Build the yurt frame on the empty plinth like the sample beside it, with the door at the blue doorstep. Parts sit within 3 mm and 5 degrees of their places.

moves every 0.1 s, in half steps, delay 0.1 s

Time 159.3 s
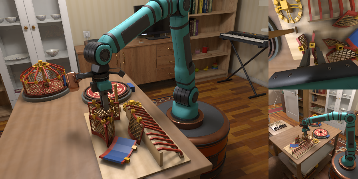C524 R463604436500600500545500411020

hold
hold
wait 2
R498488502
R498470502
R500430502
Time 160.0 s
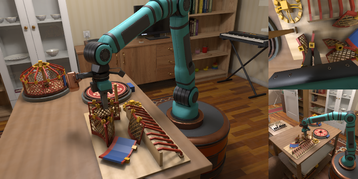C524 R463603436500600500545500411007

R500390504
R499356510500502500500
R498346524500504500500
R496362558500510500500
R495388598500516500500
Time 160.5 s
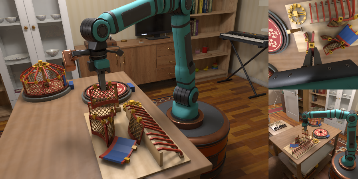C524 R463576438500600500543500410007

R493428634500522500500
R491466654500524500500
R490492664502526500500
R492500668502528500500
R492502668502528500500
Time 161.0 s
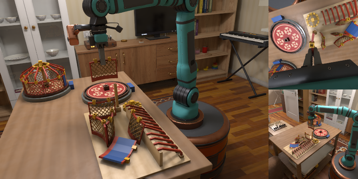C524 R462564469500600499527499404007

R492504668502528500500
R490504668502528500500
R490506668502528500500
R490514668502526500500
R490532664502526500500
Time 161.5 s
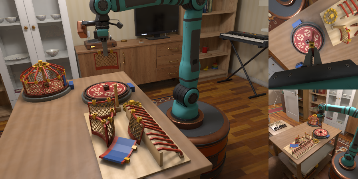C524 R460564506500600499505499400007

R491562650502524500500
R493594632502522500500
R493622604502518500500
R494630578502512500500
R497608548
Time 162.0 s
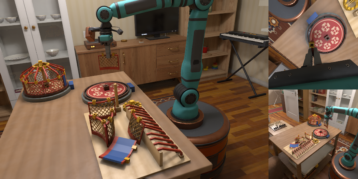C524 R458581536500600499488499401007

R498572524
R499536508500502500500
hold
hold
hold
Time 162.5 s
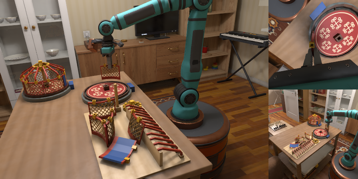C524 R458593540500600500485500401007

hold
hold
R498502504
R498504504
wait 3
R500504502
R500508502
R498512502
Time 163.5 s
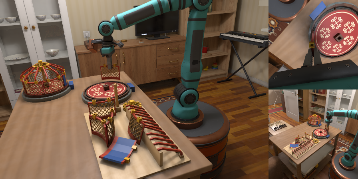C524 R458594540500600500485500401007

R498516502
R498518502
R500520502
R500520502
R500520502
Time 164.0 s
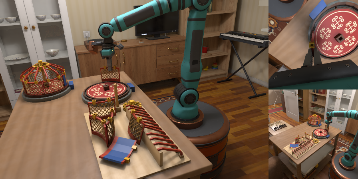C524 R458597540500600500485500401007

R500520502
R500520502
hold
hold
hold
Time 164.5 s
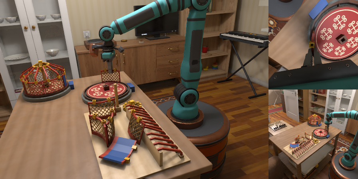C524 R458601539500600500485500401007

R498502504500500500519
hold
hold
R500502502
hold
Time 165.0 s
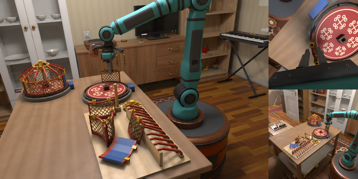C524 R458601540500600500485500401026

hold
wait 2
R500486504
R500468504
R500442502
R498430498
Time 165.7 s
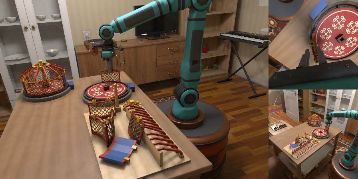C524 R458596540500600500485500401026

R499444480500498500500
R499470456500494500500
R498492416500490500500
R498500382498486500500
R500502356498482500500
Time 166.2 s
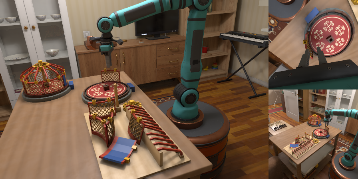C524 R458588526500600500491500400026

R501502346498482500500
R501502342498482500500
R501502342498482500500
R501502340498480500500
R501502340498480498500
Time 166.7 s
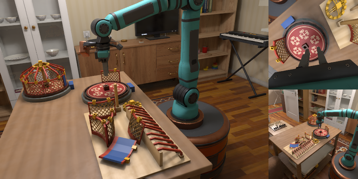C524 R458588490499600501505501400026

R501502340498482498500
R499502342498482500500
R501502344498482500500
R500504352496482500500
R500514380496486500500
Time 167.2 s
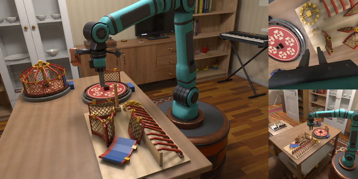C524 R459588455500600501520501402026

R500528414498490500500
R499538454
R499542482498498498500
R498530498
hold
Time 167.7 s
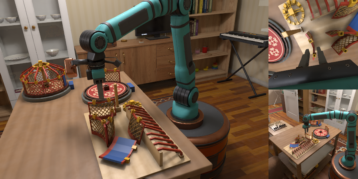C524 R459595443500600500524500403026

hold
hold
R498506502
R498512502
R498522502
R498528502
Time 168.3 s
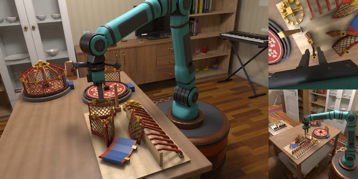C524 R459598443500600500524500403026

R500532502
R500530504
R500526504
R498520502
hold
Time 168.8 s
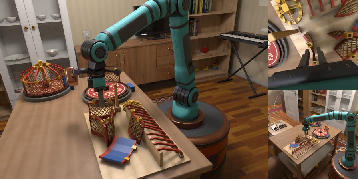C524 R459604443500600500524500403026

R500506502
hold
R500500504500500500474
hold
hold
hold
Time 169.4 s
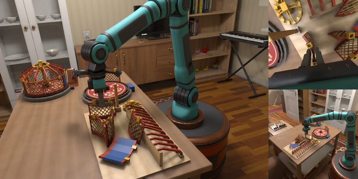C524 R459605443500600500524500403007

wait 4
R500488504
R497468510500506500500
R492428528500520500500
R483392547500538500500
R475372572500558500500
